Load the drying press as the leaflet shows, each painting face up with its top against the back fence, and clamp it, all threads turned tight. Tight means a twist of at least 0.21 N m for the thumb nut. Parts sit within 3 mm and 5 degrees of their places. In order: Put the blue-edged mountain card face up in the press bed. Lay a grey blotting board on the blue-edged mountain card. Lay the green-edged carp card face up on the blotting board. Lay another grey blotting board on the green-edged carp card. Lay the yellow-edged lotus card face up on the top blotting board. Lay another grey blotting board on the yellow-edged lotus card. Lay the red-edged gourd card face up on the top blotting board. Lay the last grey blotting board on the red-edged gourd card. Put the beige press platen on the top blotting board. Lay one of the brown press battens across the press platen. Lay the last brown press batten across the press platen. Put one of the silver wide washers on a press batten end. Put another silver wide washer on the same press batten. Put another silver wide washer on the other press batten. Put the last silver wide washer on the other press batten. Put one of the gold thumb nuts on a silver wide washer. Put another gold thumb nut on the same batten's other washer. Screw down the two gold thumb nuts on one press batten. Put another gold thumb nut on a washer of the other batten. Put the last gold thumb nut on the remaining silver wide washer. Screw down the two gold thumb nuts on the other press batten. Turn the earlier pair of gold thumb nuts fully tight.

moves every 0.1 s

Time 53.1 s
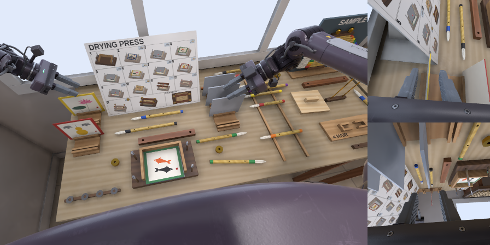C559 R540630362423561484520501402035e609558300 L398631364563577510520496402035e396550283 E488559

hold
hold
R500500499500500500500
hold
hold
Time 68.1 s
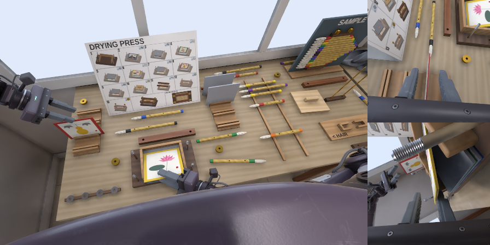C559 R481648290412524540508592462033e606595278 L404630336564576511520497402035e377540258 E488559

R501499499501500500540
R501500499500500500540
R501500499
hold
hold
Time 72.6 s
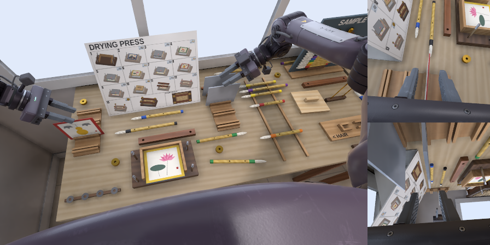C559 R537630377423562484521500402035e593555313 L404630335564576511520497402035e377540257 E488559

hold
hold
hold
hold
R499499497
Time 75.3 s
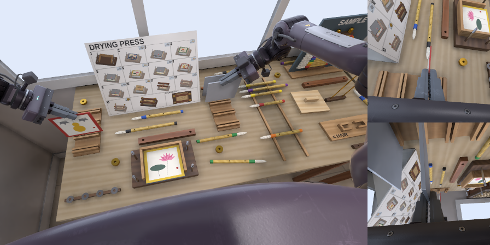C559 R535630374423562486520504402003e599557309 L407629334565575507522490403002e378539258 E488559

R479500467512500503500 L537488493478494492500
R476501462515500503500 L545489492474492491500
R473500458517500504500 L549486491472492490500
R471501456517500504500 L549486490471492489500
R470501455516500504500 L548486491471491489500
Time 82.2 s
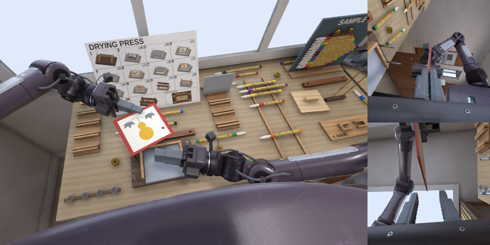C559 R480615295401487509487599504035e613580284 L469611327595515473514401495002e389566272 E488559

R488492518504497503500
R490495515501499501500
R494498509500500500465
hold
hold
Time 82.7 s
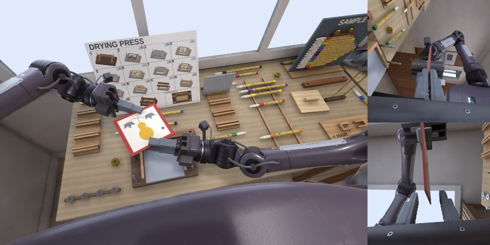C559 R476613301401486507486599505035e610582287 L469611327595515473514401495002e389566272 E488559

R500499499
hold
hold
hold
hold
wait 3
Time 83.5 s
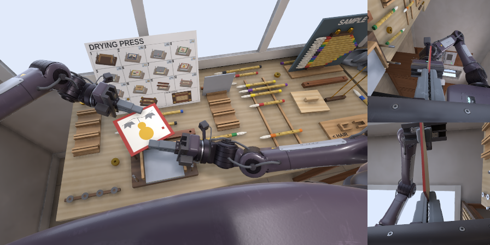C559 R476613302401486507486599505002e610582287 L469611327595515473514401495002e389566272 E488559

hold
hold
hold
R501499499 L500499499500500500533
hold
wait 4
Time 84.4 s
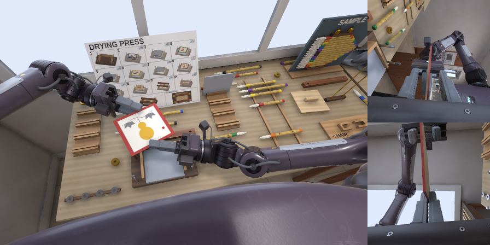C559 R476613302401486507486599505002e610582287 L468611327595515473514401495035e389566272 E488559

L495499500
L484498502501501501500
R500501498500500499500 L472499500505503504500
R501504497498502498500 L464503495509507508500
R503510492493506496500 L464508487514511513500
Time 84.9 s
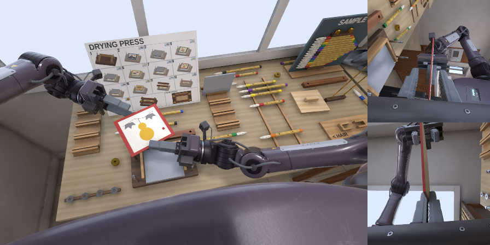C559 R476614301401487508488599504002e611582287 L457611326592523469520403487035e389555275 E488559

R505519487487511492500 L470512479518514517500
R507526482482515489500 L475515473520517518500
R509531478479517487500 L476516472520517519500
R508536480480516488500 L476517474520517520500e493475488
R506542484484513490500 L475517476520517520500
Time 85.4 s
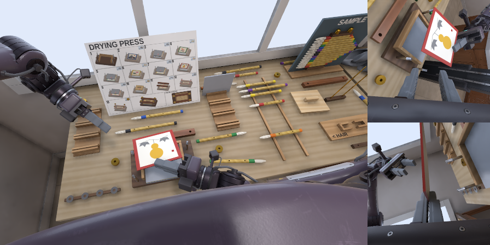C559 R480629292407514534504596472002e612587279 L442620314566565462540426445035e386536271 E488559

R504539489490508493500e490517494 L475516478520517519500e489487481
R502527495495504497500e492510499 L475515478520517519500e486494476
R501514498 L475515478520517519500
R501505498 L475514479520517519500
L475512480520516519500e487501472
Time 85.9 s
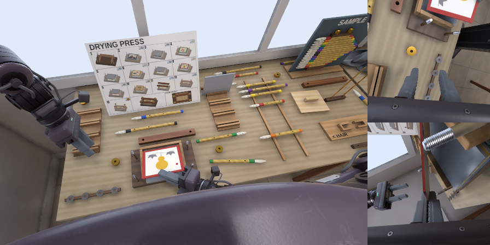C559 R481642289411524540508592462002e609593276 L428629302526594478535469412035e378532257 E488559

L476511481519515518500e486509470
L481509485516512514500
L488505491510508510500
L494503495505504506500
L498501498
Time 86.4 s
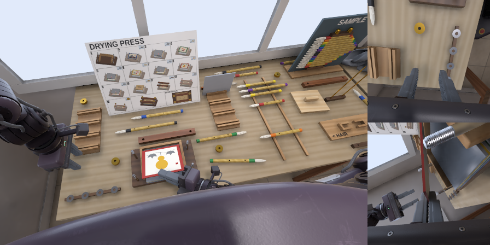C559 R481642290411524540508592462002e609593277 L419633295501600500521499402035e373535246 E488559

hold
hold
hold
R500506499
R500511499
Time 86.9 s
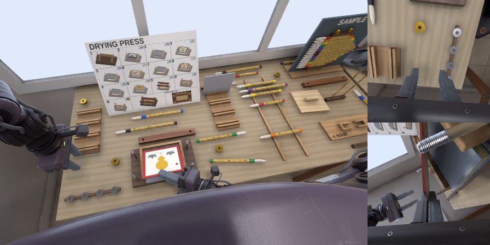C559 R481643290411524540508592462002e608593277 L419633295500600500521499402035e373535245 E488559

R500508499
R501504499500501499540
R501501499500500499540
R501500499500500500540
R501500500500500500540
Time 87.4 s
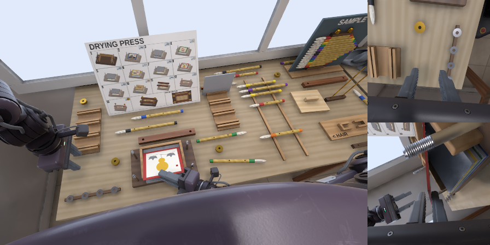C559 R481646290412525540508592462017e608594276 L419633295500600499521499402035e373535245 E488559

R500500500500500500540
R500499500500500500540
R501499499500500500540
R501499499501500500540
hold
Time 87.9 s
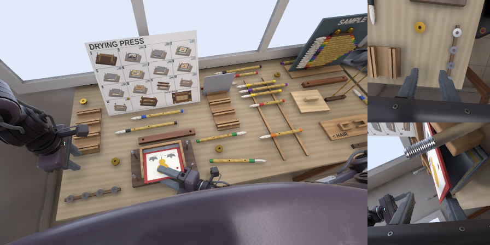C559 R481646290412524540508592462056e608594276 L419633295500600499521499402035e373535245 E488559

hold
hold
hold
R501500498
R503500496
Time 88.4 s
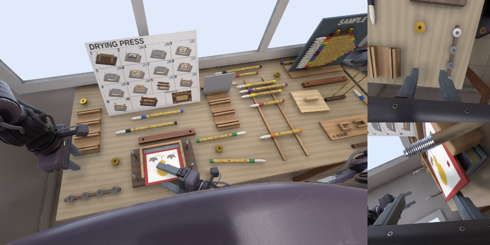C559 R481646289412524540508592462082e608595276 L419633295500600499521499402035e373535245 E488559

R505501493
R505501492
R505500493
R503500498
R500499503
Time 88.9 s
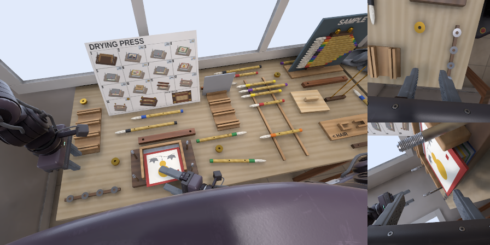C559 R483646287412524540508592462082e609594275 L419633295500600499521499402035e373535245 E488559

R498498508
R498498510
R499499509
R500499506
R500499503
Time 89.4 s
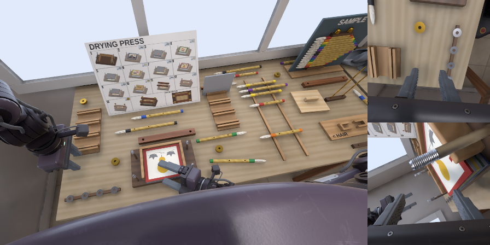C559 R482645292412524540508592462081e608593277 L419633295500600499521499402035e373535245 E488559

R501499500500500500460
R502493495500500500460
R502483491500500500460
R503470494
R504462502498500500500
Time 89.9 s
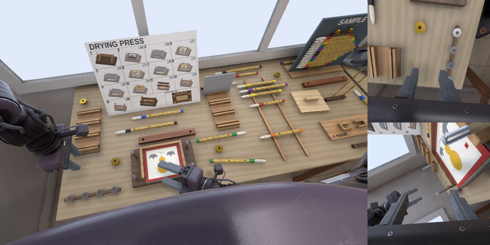C559 R483638289412525540508592462069e611590276 L419633295500600499521499402035e373535245 E488559

R509469516494500499466
R515481529491500498500
R520491539488500498500
R523498544486500498500
R524501546485500497500
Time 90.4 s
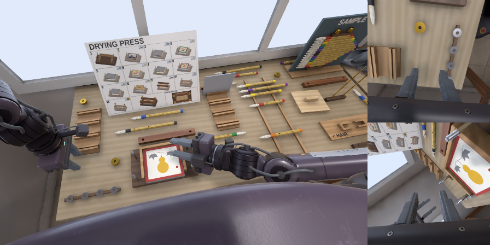C559 R493629309413536533512581443035e620572278 L419633295500600499521499402035e373535245 E488559

R524501546485500497500
R524501546485500497500e503480506
R524501545485500497500e499486509
R524500546485500497500
R524500545484500497500
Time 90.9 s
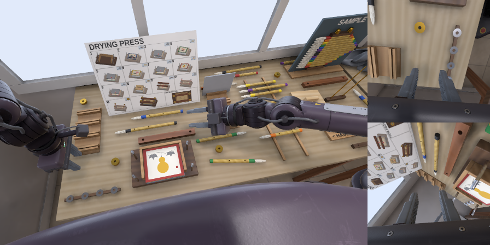C559 R506629336415549521516561422035e621562282 L419633295500600499521499402035e373535245 E488559

R523501544485500497500
R523501545485500497500
R523500545485500497500
R523500545486500497500
R523500545486500497500
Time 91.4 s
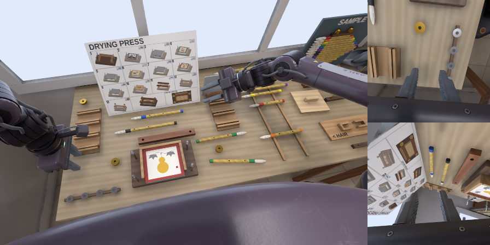C559 R519630361418558505519535408035e614563293 L419633295500600499521499402035e373535245 E488559

R523500544485500496500
R522500541486500496500e462489542
R520500539487500497500e454482543
R519500536488500497500e446480541
R518500533489500498500e440486536
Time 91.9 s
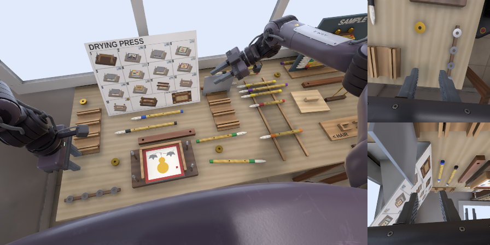C559 R530630384421561488521508402035e592557314 L419633295500600499521499402035e373535244 E488559

R517498529492501498500
R512497520495501498500
R506499509497500498500
R503500501
hold
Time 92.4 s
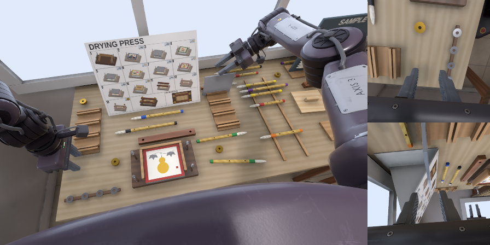C559 R534629392423562484520500402035e573558321 L419633294500600499521499402035e373535244 E488559

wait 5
R500499497
hold
R500499497
hold
hold
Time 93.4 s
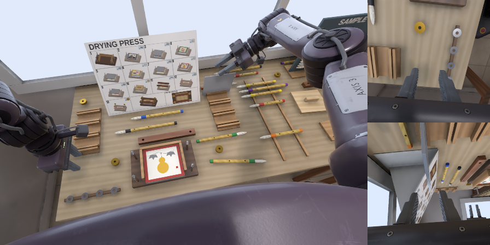C559 R534630392423562484520500402035e573558321 L419633295500600499521499402035e373535244 E488559

R500503497
R500510497
R500517497
R500520497
R500514497
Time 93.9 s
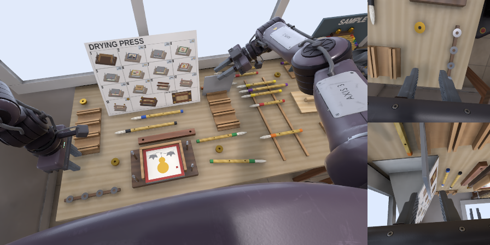C559 R534637391423562484520500402035e570564321 L419633295500600499521499402035e373535244 E488559

R500505497
R500500497
R500499497
hold
R500498497500500500465
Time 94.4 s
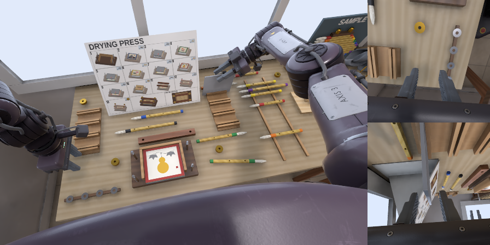C559 R534638392423562484520500402035e569565321 L419633295500600499521499402035e373535244 E488559

hold
hold
hold
hold
hold
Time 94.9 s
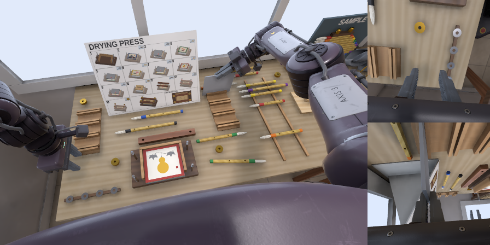C559 R534638391423562484520500402003e569565321 L419633295500600499521499402035e373535244 E488559

hold
R500492497
R500483497
R500468498
R500454497
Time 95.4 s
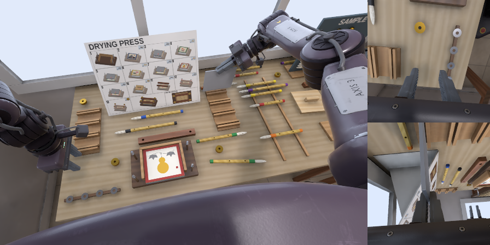C559 R534628391423562484520500402003e573559321 L419633294500600499521499402035e373535244 E488559

R500447496501500500500
R498448493
R493462485503500501500
R487480474507500502500
R482494465510499503500
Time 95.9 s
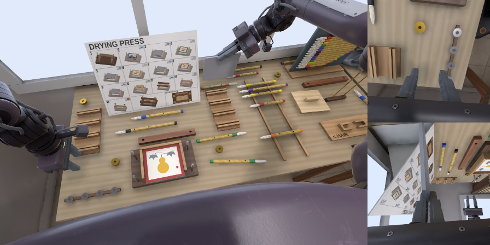C559 R530609384422562490520509402003e592545315 L419633294500600499521499402035e373535244 E488559

R480503460512499503500
R478509458514500503500
R476510456515500503500
R475511454514500504500
R474511454514500504500
